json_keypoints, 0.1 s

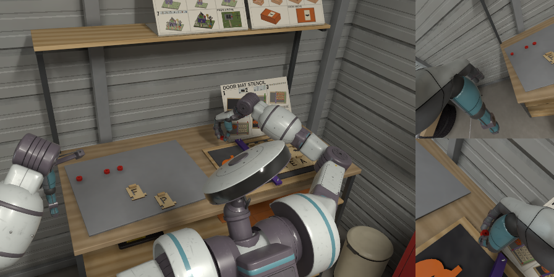R 870 -348 88, 0 -1 -100, 95 31 0, 13, tips 22 43 152, 30 77 154, 5 75 153. L 455 476 303, 0 1 -100, -97 -26 0, 119, tips 21 14 152, 30 -130 154, 6 -130 154. Base. Camera -449 439 1021, 75 -40 -53, -44 -90 6
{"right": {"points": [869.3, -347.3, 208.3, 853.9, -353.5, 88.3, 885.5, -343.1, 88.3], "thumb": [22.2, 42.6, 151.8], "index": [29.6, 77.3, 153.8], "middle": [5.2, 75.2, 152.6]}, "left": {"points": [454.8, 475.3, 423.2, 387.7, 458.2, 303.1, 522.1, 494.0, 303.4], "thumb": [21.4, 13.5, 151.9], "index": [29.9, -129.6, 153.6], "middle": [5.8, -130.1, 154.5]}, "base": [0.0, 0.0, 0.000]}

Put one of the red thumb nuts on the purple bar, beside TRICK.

{"right": {"points": [876.1, -401.0, 208.3, 867.1, -405.5, 88.3, 885.9, -398.5, 88.3], "thumb": [23.2, 61.6, 145.8], "index": [28.9, 62.0, 148.5], "middle": [6.0, 70.0, 150.5]}, "left": {"points": [455.1, 475.0, 423.3, 387.8, 458.1, 303.1, 522.2, 493.9, 303.4]}, "base": [0.1, 0.1, 0.000]}
